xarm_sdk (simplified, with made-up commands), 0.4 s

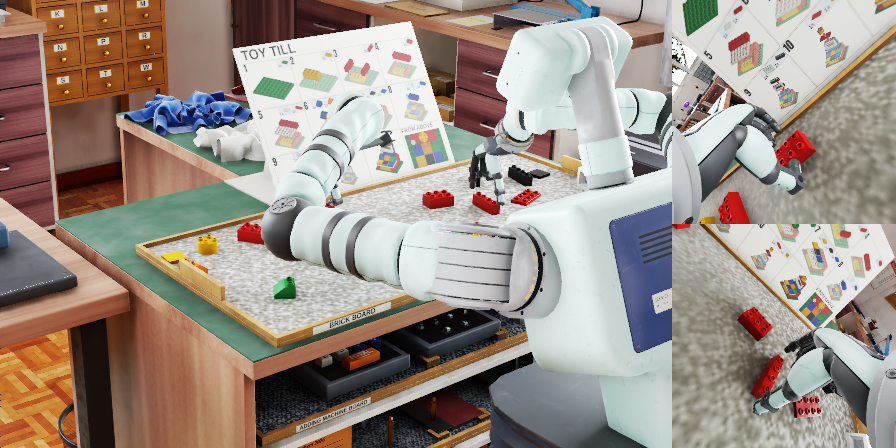R 553 -177 43, 0 -1 -100, 98 -18 0, 53, tips 13 -6 104, 13 84 105, 5 36 62. L 695 83 33, 0 0 -100, -99 -14 0, 30, tips 13 -10 91, 13 -68 92, 5 -37 62. Camera -785 1135 723, 75 -55 -37, -59 -81 1
right.set_servo_cartesian([552.9, -177.2, 42.5, 179.9, 0.3, 79.8])
right.set_gripper_position(562)
right.move_thumb(12.5, -5.7, 104.5)
right.move_index(12.8, 84.0, 105.1)
right.move_middle(5.4, 36.4, 62.3)
left.set_servo_cartesian([694.8, 82.9, 32.6, -179.9, 0.0, -81.8])
left.set_gripper_position(312)
left.move_thumb(13.1, -10.3, 91.0)
left.move_index(13.0, -68.3, 91.8)
left.move_middle(5.2, -36.6, 62.4)

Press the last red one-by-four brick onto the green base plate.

right.set_servo_cartesian([552.0, -178.1, 23.2, 180.4, -0.1, 80.7])
right.set_gripper_position(423)
right.move_thumb(12.6, 3.0, 97.4)
right.move_index(12.8, 73.9, 96.6)
right.move_middle(5.5, 36.2, 62.1)
left.set_servo_cartesian([694.7, 82.9, 32.5, -179.9, 0.1, -81.8])
left.move_thumb(13.2, -9.5, 91.1)
left.move_middle(5.2, -36.6, 62.9)
